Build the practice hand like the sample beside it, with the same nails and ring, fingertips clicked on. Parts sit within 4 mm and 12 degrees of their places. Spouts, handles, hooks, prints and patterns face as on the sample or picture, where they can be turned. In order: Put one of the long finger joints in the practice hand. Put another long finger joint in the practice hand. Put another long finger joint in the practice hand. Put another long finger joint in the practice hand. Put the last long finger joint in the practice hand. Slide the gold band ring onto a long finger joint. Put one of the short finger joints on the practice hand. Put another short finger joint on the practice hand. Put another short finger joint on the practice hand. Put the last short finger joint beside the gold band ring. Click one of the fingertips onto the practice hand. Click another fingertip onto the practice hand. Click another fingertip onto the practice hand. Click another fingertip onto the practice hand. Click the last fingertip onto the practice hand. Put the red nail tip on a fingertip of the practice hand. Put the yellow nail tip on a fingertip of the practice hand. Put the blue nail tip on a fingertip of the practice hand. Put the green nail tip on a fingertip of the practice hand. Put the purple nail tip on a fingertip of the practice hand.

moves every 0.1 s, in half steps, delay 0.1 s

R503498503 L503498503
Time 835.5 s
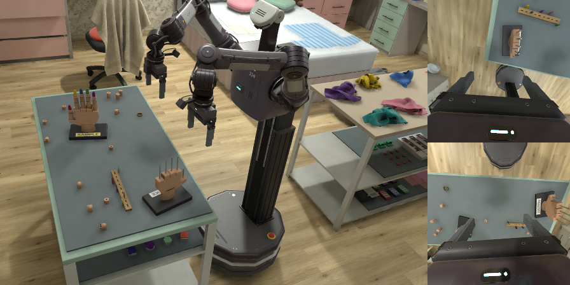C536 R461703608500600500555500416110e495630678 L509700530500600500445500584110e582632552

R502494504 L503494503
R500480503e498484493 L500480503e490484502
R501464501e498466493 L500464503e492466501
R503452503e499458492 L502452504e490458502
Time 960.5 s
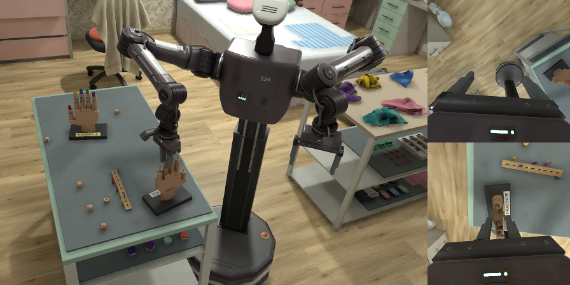C536 R481734533500600500438500578031e442645593 L593682476500600500403500526110e634614541

R473452495
R444474488
R420508482
R405540480
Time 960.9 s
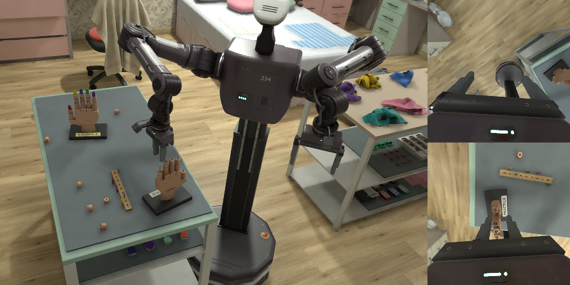C536 R469729530500600500438500578036e441644597 L593682476500600500403500526110e634614541

R408566483
R416580487
R421584489
R423586491e493550481
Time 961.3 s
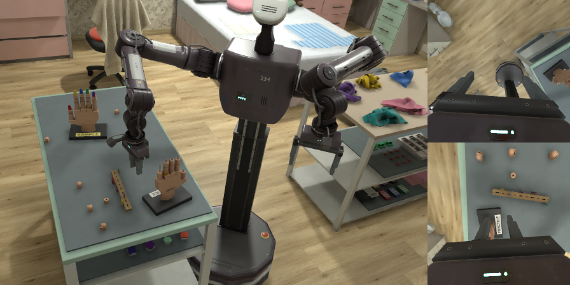C536 R450746526501600501438500578036e439651596 L593682476500600500403500526110e634614541

R423586491e493560481
R423588493e497558479
R427582494e503556473
R437574495e504552474
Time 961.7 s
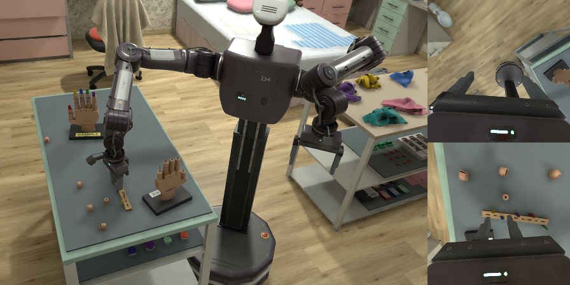C536 R432765525500600501438500578036e439664592 L593682476500600500403500526110e634614541

R457560497e508538473
R476542500e507524477
R492518501e503510484
R501504501e502500489
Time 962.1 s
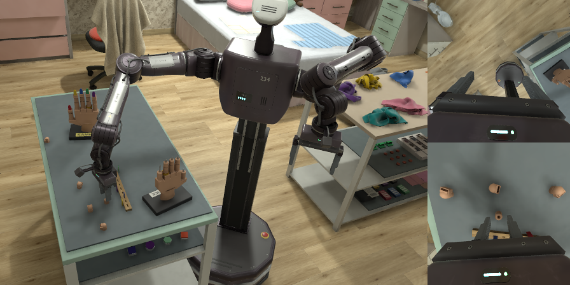C536 R425775524500600500438500578036e439669588 L593682476500600500403500526110e634614541

Re505502491 L503500503
hold
hold
R503514503
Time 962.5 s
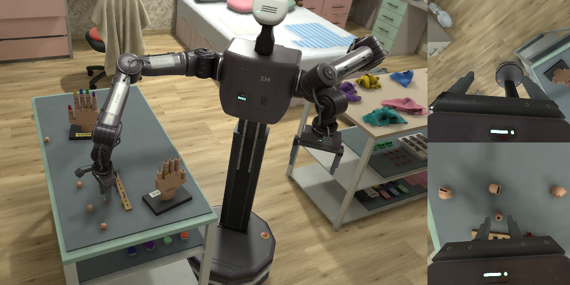C536 R425775524500600500438500578036e440669588 L593682476500600500403500526110e634614541

R504528504
R503528503
R501520501500500500464
R503510503
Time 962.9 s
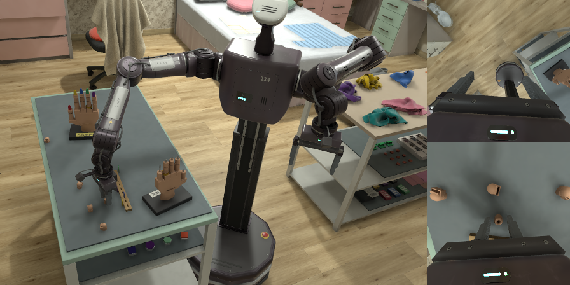C536 R425781524500600500438500578036e440672586 L593682476500600500403500526110e634614541

R503502503
R503498503499500501500
hold
hold
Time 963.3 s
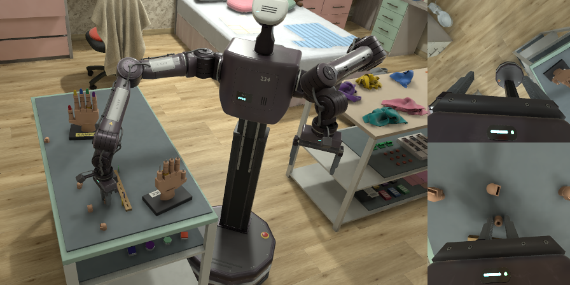C536 R425782524500600500438500578019e440672587 L593682476500600500403500526110e634614541

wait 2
R504490501
R510462501
R523430501
R547412504
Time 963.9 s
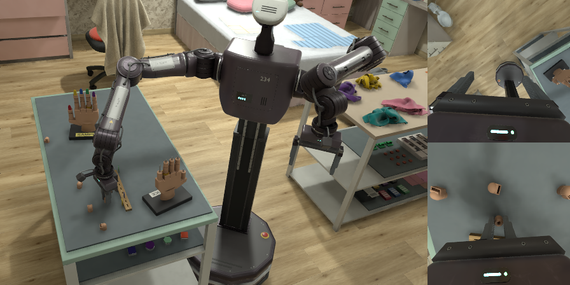C536 R427777524500600500438500578019e439669590 L593682476500600500403500526110e634614541

R570406503
R580408504e499466510
R584410505e503464503
R584412508e504466501
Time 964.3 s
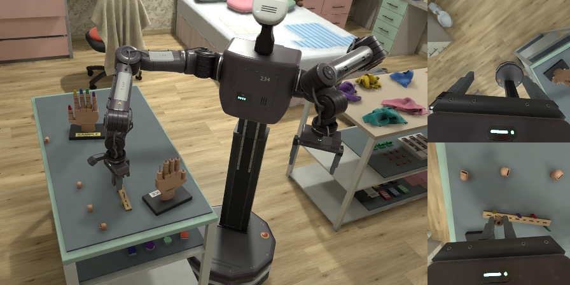C536 R441756524499600499438500578019e438661595 L593682476500600500403500526110e634614541

R583412509e508458497
R584412510e515444489
R586416512e519436488
R583432515e520446486
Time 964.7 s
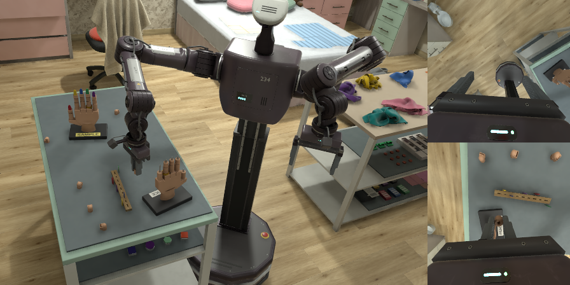C536 R459737526499600499438500578019e440650596 L593682476500600500403500526110e634614541

R577452515e522458482
R562480512e519468482
R542502507e513482482
R520506504
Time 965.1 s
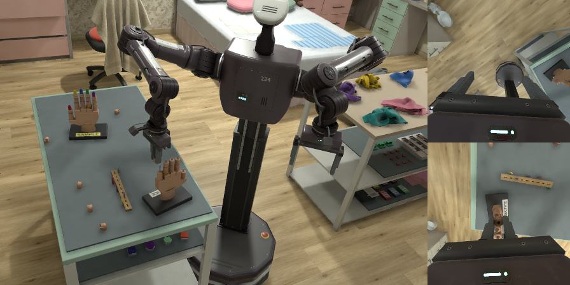C536 R474729529499600500438500578019e443643593 L593682476500600500403500526110e634614541

hold
R502500504
hold
hold
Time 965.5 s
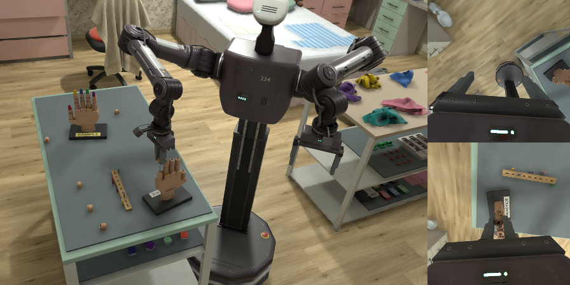C536 R476730529500600500438500578019e443643593 L593682476500600500403500526110e634614541

R501504501
R500512503
R500518503
R501522501
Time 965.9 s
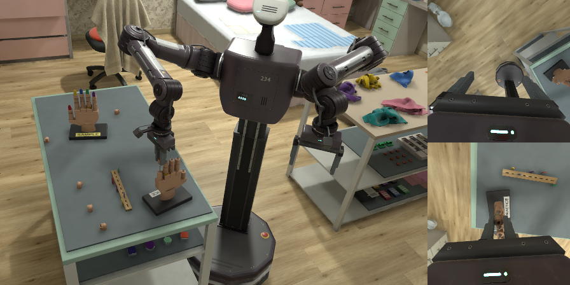C536 R476732529500600500438500578019e443644593 L593682476500600500403500526110e634614541

R501528501
R502534504
R502528504
R502520504
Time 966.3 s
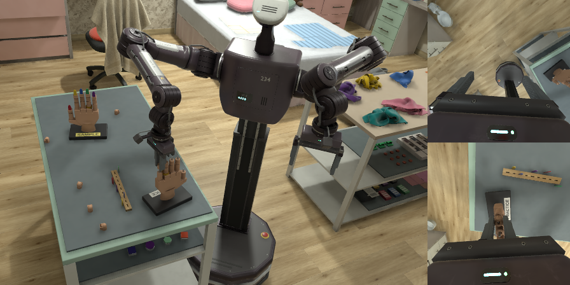C536 R476739529500600500438500578019e442647591 L593682476500600500403500526110e634614541

R502510504
hold
hold
R502500504500500500512
hold
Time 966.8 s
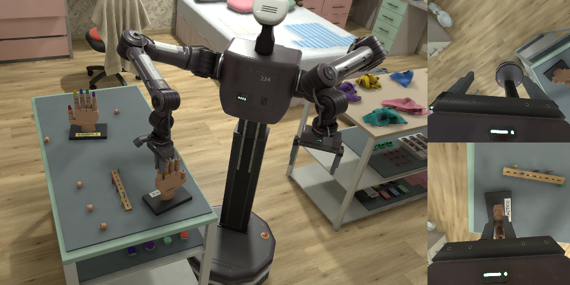C536 R476741529500600500438500578019e442647591 L593682476500600500403500526110e634614541

hold
hold
R501498501
hold
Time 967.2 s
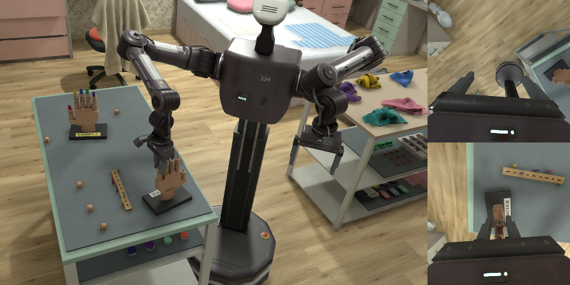C536 R476741529500600500438500578031e442647591 L593682476500600500403500526110e634614541

R500482500
R500452500
R484444497500504500509e506478508
R458462490500508500500e505484507
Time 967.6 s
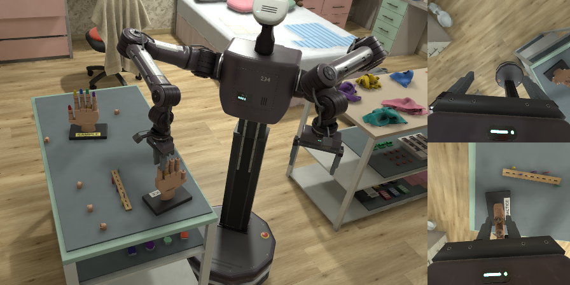C536 R474733528500600500439500579031e443644593 L593682476500600500403500526110e634614541

R432496480500510500500
R413534474500512500500
R406560473500514500500
R405570475500514500500
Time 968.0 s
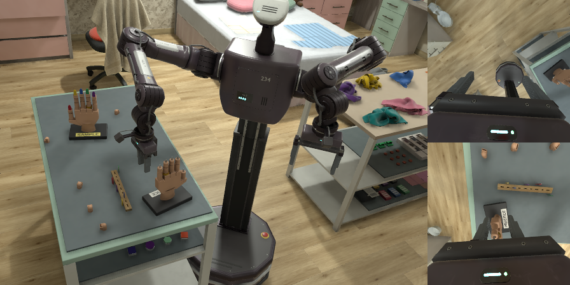C536 R456739523500600500446500584040e442648593 L593682476500600500403500526110e633614541

R404570476499514501500
R405570477499516501500e499550467
R407570479499516501500e503560460
R407572482499516501500e509564457
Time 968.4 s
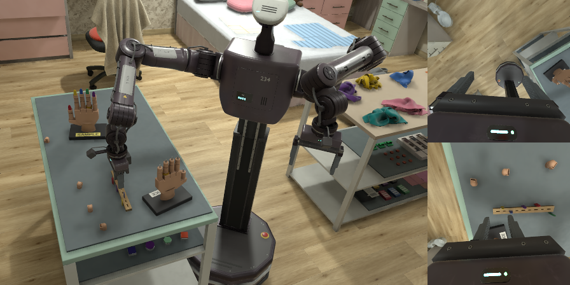C536 R434755517500600500457500590040e441658586 L593682476500600500403500526110e634614541

R410570481499516501500e516558452
R415568484499514501500e526560443
R434556487499510501500e529562446
R457544494499508501500
